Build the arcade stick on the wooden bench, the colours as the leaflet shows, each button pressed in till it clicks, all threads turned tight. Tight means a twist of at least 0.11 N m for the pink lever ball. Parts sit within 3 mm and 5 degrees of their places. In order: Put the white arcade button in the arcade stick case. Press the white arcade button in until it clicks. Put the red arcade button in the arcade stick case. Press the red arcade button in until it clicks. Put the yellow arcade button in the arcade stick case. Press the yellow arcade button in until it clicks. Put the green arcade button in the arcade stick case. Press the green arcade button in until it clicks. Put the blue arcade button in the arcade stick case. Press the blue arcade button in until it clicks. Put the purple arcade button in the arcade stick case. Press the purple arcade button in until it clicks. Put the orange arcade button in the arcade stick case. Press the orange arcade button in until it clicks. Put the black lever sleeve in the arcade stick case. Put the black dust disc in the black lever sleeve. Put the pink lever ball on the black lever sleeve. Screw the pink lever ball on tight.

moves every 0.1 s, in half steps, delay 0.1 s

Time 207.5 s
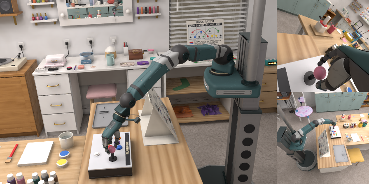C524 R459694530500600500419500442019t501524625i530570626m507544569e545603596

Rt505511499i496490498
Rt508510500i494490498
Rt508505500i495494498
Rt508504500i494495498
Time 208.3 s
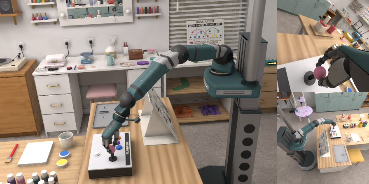C524 R459694530500600500419500442010t502530624i529565625m507544569e545603596

Rt512506498i491494498
Rt511508498i493492498
Rt509509498
Rt504498500i497501500
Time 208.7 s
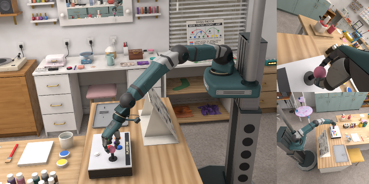C524 R458694530500600500419500442016t513526624i517569625m507544569e545603596

Rt502495500i498504500
Ri499505500
Rt494497500i505503500
Rt486501500i514499500
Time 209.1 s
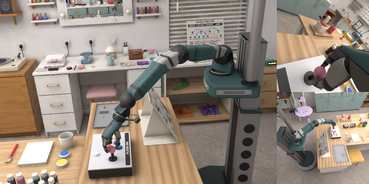C524 R459694530500600500419500442022t517522624i514573625m507544569e545603596

Rt481506500i518493500
Rt484509500i515491500
Rt493510499i506491499
Rt502511499i498490498
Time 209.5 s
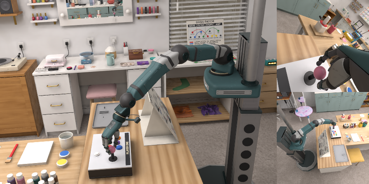C524 R459694530500600500419500442016t498525625i533568626m507544569e545603596

Rt507511499i494490498
Rt509506500
Ri495494499
Rt509504500i494495498
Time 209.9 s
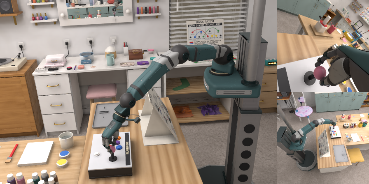C524 R459694530500600500419500442005t498533624i532562625m507544569e545603596

Rt510504499i493495498
Rt511504499i492496498
Rt512504498i491495497
Rt513506498i491494498
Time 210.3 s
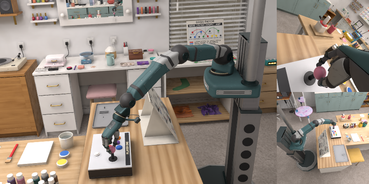C524 R459694530500600500419500442011t503529624i527565625m507544569e545603596

Rt512507498i492493498
Rt510508498
Rt505499500i496500500
Rt503496500i498503500
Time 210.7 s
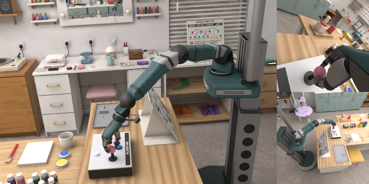C524 R459694530500600500419500442016t514526624i516569625m507544569e545603596

Rt502495500i499505500
Rt498496500i503503500
Rt489499500i510500500
Rt482505500i517495500
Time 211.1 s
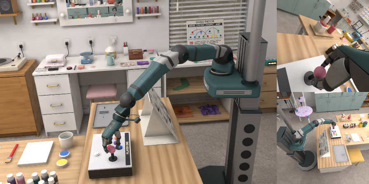C524 R459694530500600500419500442023t517521624i515573625m507544569e545603596

Rt481509500i517492500
Rt489510499i510491499
Rt499510499i501491499
Rt506511499i495490498
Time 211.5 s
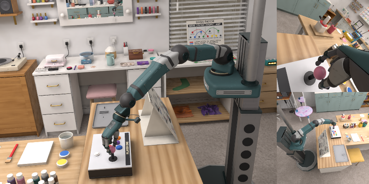C524 R459694530500600500419500442013t496527625i534566625m507544569e545603596

Rt508509499i494490498
Rt508505500i495494498
Rt509504500i495495498
Rt510503500i493496498
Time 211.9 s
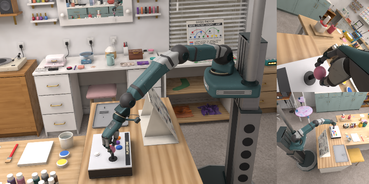C524 R459694530500600500419500442005t498533624i532562625m507544569e545603596

Rt511504499i492496498
Rt512504499i491495498
Rt512505498i491494498
Rt512507498i492493498
